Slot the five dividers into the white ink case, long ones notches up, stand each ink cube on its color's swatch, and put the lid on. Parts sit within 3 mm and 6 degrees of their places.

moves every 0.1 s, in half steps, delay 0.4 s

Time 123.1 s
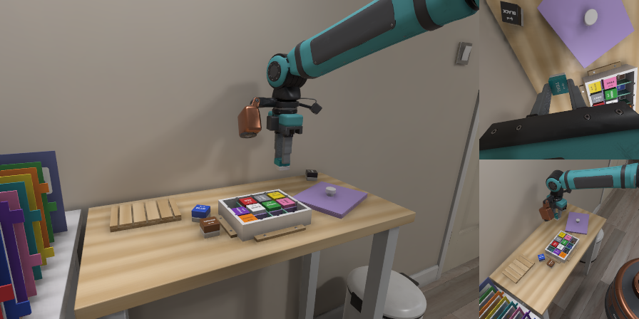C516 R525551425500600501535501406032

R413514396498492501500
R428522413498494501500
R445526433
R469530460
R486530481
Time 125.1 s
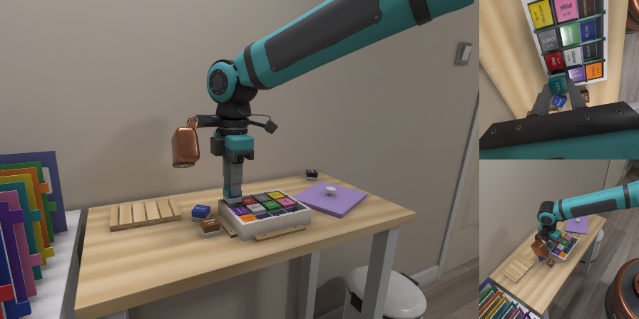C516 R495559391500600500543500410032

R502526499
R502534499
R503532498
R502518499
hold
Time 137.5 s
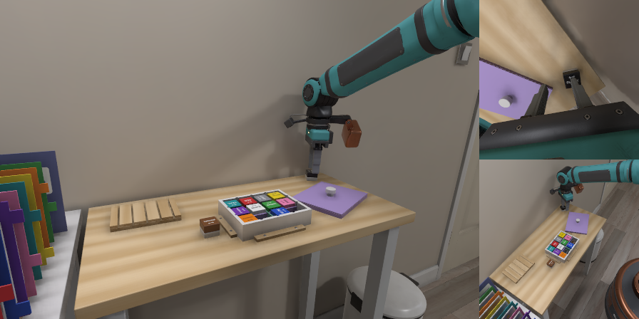C516 R557564451500600500506500600051

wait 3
R499502498
R499512498
R501522497
R501524497
R501518497
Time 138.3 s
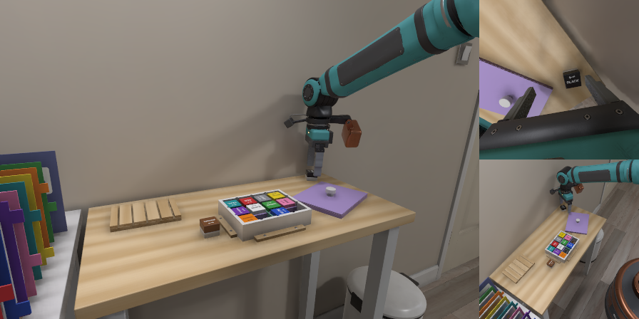C516 R557564451500600500506500600097

hold
hold
hold
R499498498500500500460
R499498498500500500460
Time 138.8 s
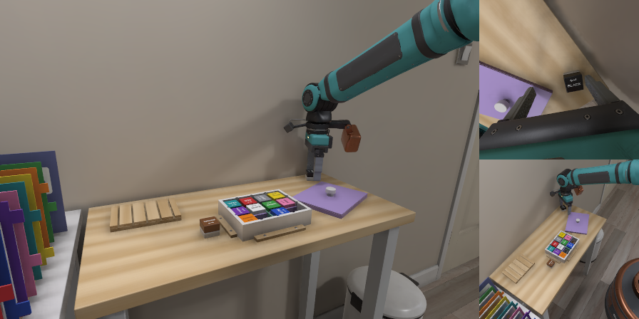C516 R557569451500600500506500600097

R499498498500500500460
R501496497500500500460
R501496497500500500467
hold
hold
hold
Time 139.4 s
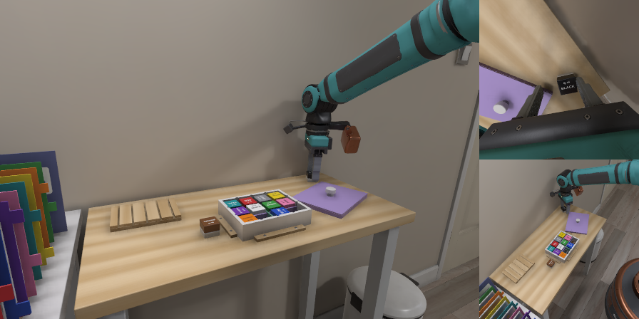C516 R557569451500600500506500600057

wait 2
R498474497
R495450489500496500500
R480424463500480500500
R462418434500458500500
R445428407500436500500
R438446395500420500500
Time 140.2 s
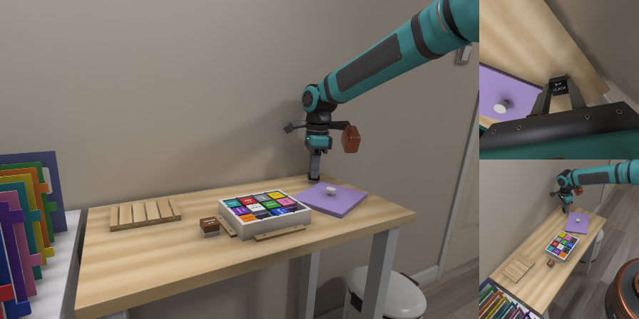C516 R557567451500600499506501600032

R436464391501410502500
R438474395501406502500
R441482400499406503500
R443486403498406501500
R444490405498408501500
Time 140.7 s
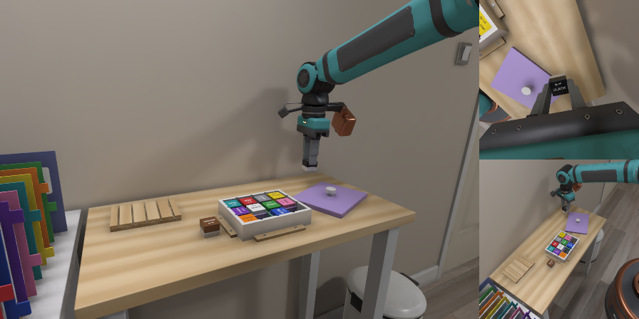C516 R547553436500600500469500595032

R444492405500406500500
R446494404501406502500
R445498402500406500500
R442500397498408501500
R437506393498408501500
